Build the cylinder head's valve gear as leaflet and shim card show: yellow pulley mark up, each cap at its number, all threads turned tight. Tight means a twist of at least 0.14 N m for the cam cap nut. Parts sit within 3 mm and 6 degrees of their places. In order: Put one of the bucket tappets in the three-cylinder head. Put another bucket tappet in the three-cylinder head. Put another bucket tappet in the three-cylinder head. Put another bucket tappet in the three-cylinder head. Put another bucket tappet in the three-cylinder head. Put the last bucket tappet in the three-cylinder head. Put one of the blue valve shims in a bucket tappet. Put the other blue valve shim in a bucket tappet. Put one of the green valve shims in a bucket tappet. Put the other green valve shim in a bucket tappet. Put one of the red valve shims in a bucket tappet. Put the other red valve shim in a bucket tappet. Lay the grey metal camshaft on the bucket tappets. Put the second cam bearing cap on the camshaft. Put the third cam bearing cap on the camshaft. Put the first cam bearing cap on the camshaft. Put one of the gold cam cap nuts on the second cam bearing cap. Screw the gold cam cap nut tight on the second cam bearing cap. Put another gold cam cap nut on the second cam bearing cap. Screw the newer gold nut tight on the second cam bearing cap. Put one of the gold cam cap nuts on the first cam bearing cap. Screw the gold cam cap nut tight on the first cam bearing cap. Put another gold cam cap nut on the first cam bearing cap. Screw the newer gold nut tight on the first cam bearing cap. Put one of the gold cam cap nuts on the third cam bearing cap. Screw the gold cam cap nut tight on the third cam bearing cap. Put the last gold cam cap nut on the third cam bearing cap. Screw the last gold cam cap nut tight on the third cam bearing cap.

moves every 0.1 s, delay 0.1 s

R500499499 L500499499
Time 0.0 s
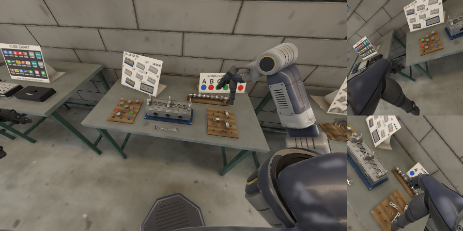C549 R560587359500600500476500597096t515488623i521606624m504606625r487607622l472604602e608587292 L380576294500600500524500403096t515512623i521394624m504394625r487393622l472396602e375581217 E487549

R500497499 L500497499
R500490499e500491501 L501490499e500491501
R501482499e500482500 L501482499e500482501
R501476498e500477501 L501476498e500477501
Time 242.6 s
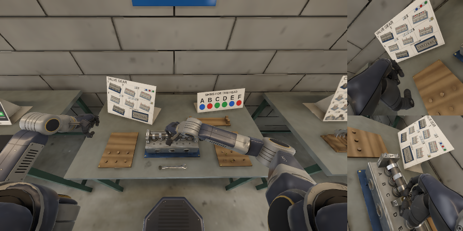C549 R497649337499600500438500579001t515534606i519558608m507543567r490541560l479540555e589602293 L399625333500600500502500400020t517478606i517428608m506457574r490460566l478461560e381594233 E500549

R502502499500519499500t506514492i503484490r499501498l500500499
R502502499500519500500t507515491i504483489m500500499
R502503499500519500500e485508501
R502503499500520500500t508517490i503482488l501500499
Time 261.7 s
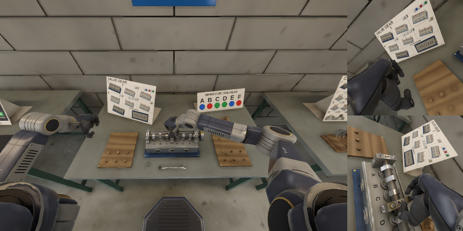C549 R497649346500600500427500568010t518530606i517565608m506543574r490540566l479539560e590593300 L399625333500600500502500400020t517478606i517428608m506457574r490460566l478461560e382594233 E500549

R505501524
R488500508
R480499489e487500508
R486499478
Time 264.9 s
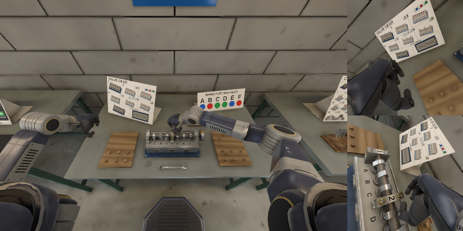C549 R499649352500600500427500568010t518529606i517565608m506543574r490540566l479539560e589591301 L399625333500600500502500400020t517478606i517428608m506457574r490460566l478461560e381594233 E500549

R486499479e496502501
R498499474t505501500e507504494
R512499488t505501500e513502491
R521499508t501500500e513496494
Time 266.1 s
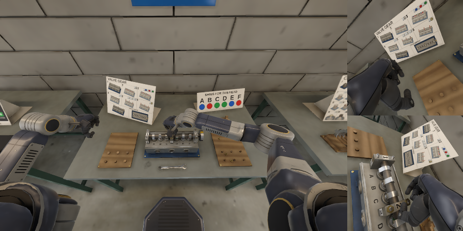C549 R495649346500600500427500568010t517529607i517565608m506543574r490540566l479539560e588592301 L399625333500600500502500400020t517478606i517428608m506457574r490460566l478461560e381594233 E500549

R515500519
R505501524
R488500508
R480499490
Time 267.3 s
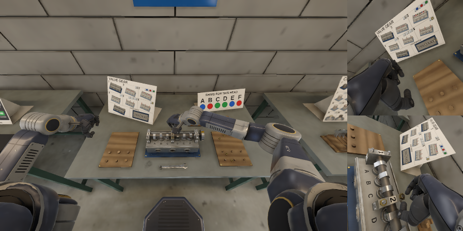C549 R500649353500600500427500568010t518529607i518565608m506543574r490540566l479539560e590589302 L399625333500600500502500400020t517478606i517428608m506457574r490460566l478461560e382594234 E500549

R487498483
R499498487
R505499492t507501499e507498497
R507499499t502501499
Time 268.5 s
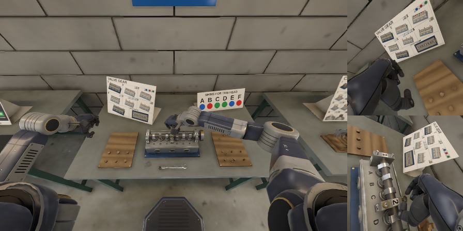C549 R497649349500600500422500563009t518530606i518565608m506543574r490540566l479539560e589589302 L399625333500600500502500400020t517478606i517428608m506457574r490460566l478461560e382594233 E500549

R500500500500492501500
R501501499500496500500
hold
hold
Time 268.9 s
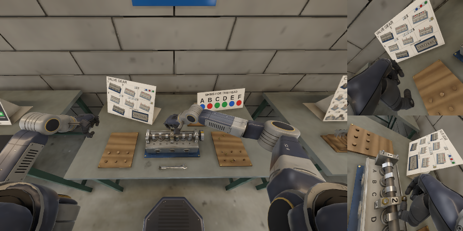C549 R497649349500600500416500554009t518530606i518565608m506543574r490540566l479539560e589588302 L399625333500600500502500400020t517478606i517428608m506457574r490460566l478461560e382594233 E500549

hold
Rt500505500i501495500
hold
Ri501495500
Ri500495500
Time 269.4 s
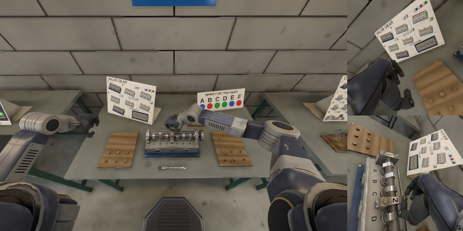C549 R497649349500600500416500554004t518533606i518561608m506543574r490540566l479539560e589588302 L399625333500600500502500400020t517478606i517428608m506457574r490460566l478461560e382594233 E500549

Rt500496500i500495500
Rt500501499i500496498m500500499r500500499l500500499
Rt501510494i502489492m500500497r500500497l500500498
Rt502519489i504483487m500500497l501500497
Rt502520488i504481486m500500497r500500497
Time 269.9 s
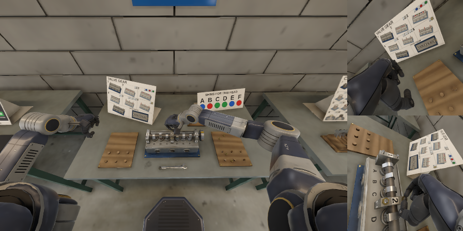C549 R497649349500600500416500554002t518533606i518558608m506543573r490540565l479539559e589588302 L399625333500600500502500400020t517478606i517428608m506457574r490460566l478461560e382594233 E500549

Rt503522487i505479486m500500497r500500497l501500497
R501499498500504500500m500500497
R501500498500511500500i504479485m500500497r500500497l500500498e499500500
R501500498500516500500i505479484m500500497r499500497l500500498
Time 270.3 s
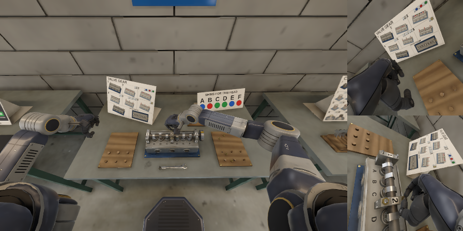C549 R497649349501600500417500556001t518534606i518558608m506543569r491540561l480539555e589588302 L399625333500600500502500400020t517478606i517428608m506457574r490460566l478461560e382594233 E500549

R501501498500518500500
R501501498500519501500m500500497r500501497l500501498
R501501498500519500500
R501501498500519500500e492510500
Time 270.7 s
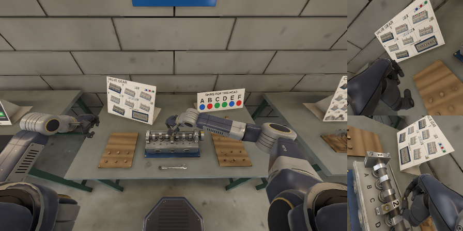C549 R497649349500600500434500575001t515535606i519558609m506543566r490540558l479539553e588591301 L399626333500600500502500400020t517478606i517428608m506457574r490460566l478461560e382594233 E500549

R501501498500519500500m500501498r499501499l500501499
R501501498500519500500
R501501498500519500500
R502501498500515500500m500501500r500502499l500501499
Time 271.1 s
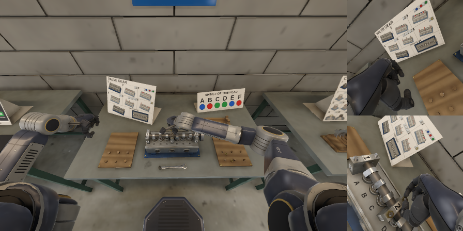C549 R497649349500600500457500590002t514534606i519558609m506544563r490541557l478541552e584595301 L399625333500600500502500400020t517478606i517428608m506457574r490460566l478461560e382594233 E500549

R502501499500508500500
Rt509522485
hold
hold
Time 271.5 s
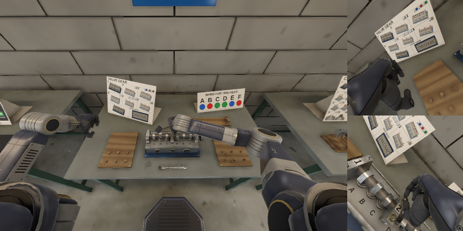C549 R497649349500600500470500595002t512535606i519558609m506545563r490543556l478542551e582597301 L399625333500600500502500400020t517478606i517428608m506457574r490460566l478461560e382594233 E500549

Rt506512494i502488493
Rt499500500i500499500
Rt500498500i500501500
Rt500497500i499503500
Rt500495501i499504500
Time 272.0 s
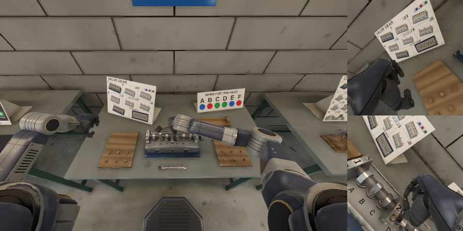C549 R497649349500600500470500595004t512533606i519559609m506545563r490543556l478542551e581597301 L399625333500600500502500400020t517478606i517428608m506457574r490460566l478461560e382594233 E500549

Rt501495501i499508500m500499503r500499502l500499501
Rt503497500i499507500m500499507r500497503l501497503
Rt504499499i499504499m500498507r500498506l501498505
Ri500500499m500500506r500499504
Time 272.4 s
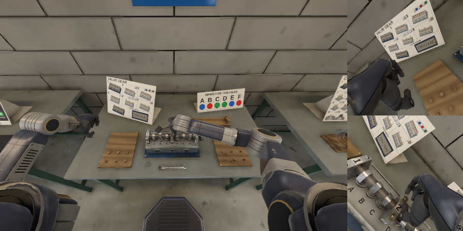C549 R497650349500600500470500595012t514528607i518567609m506544568r490541558l478539553e581597301 L399625333500600500502500400020t517478606i517428608m506457574r490460566l478461560e382594233 E500549

Rt502501500m500500504l500500502
R501495499i500499500m500500503r500500502l500500502
R502486498t501500500i500499500m500500502e502491504
R507480499500499500500t501500500r500500502
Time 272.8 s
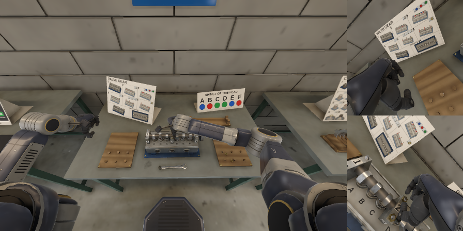C549 R497648349500600500470500595011t517529607i518566608m506543573r490540562l478539557e581597301 L399625333500600500502500400020t517478606i517428608m506457574r490460566l478461560e382594233 E500549

R516481500500498500500r500500502l501500502
R529486501500496500500r500500502
R542492502500495500500r500500502e536493481
R551497503500494500500l500500501e541491475
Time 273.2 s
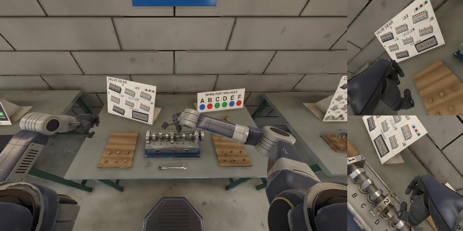C549 R506641350500600500466500594011t517529606i518565608m506544574r490540565l479539559e588593300 L399625333500600500502500400020t517478606i517428608m506457574r490460566l478461560e382594233 E500549

R554498503500493500500e541490470
R554500503500493500500e537490468
R554503503500493500500e533489467
R554508503500493500500
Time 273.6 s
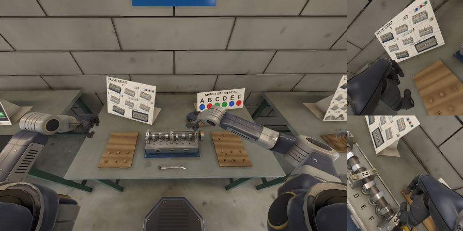C549 R529641352500600500456500590011t517529606i518565608m506544574r490540566l479539559e605589287 L399625333500600500502500400020t517478606i517428608m506457574r490460566l478461560e381594233 E500549

R553513503500493500500
R551518503499493500500
R549523503500494500500
R546528502500494500500e507504482
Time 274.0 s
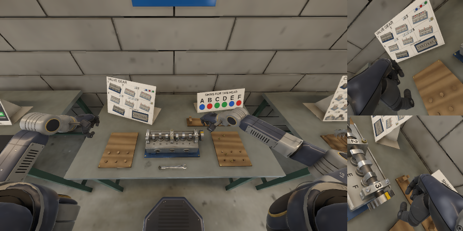C549 R552648354500600500447500585011t517529606i518565608m506544574r490540566l479539559e615587274 L399625333500600500502500400020t517478606i517428608m506457574r490460566l478461560e381594233 E500549

R544531502500494500500e503508486
R543532502500494500500e498514488
R542532502500494500500e494518491
R537532502501495499500e492519495
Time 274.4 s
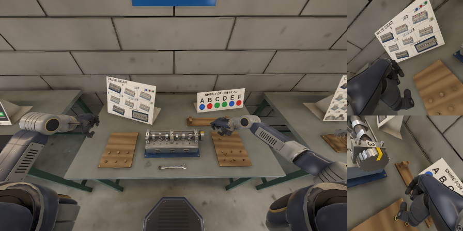C549 R571662355499600499440500580011t517529606i518565608m506544574r490540566l479539559e617590266 L399625333500600500502500400020t517478606i517428608m506457574r490460566l478461560e381594233 E500549

R527533501501496499500e490519499
R516529500
R507524499
R502515499
